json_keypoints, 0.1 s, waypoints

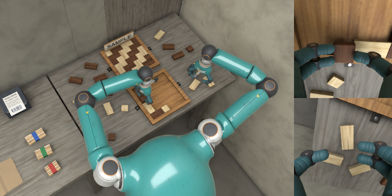R 423 -369 97, 0 0 -100, 84 54 0, 44, tips 0 -31 130, 12 30 131, -12 30 131. L 448 -68 40, 0 -1 -100, -98 -22 0, 28, tips 0 25 130, 12 -21 131, -12 -21 131. Base. Camera -216 254 1423, 42 -22 -88, -37 -93 5
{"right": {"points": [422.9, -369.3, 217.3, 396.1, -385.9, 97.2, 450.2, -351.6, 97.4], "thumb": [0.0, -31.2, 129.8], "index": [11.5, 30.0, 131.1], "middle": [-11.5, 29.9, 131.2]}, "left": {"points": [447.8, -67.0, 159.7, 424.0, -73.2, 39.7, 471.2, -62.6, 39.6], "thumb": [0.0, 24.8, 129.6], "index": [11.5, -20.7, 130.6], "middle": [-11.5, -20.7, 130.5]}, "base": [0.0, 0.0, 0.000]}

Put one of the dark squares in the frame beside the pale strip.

{"right": {"points": [423.0, -368.6, 217.2, 396.2, -385.6, 97.1, 450.4, -352.1, 97.2], "thumb": [0.0, -31.4, 129.9], "index": [11.5, 30.1, 131.0], "middle": [-11.5, 30.1, 131.1]}, "left": {"points": [449.1, -67.5, 149.2, 432.5, -72.1, 29.3, 465.5, -64.9, 29.2], "thumb": [0.0, 19.3, 127.0], "index": [11.5, -16.4, 128.9], "middle": [-11.5, -16.4, 128.9]}, "base": [0.3, 0.2, 0.000]}
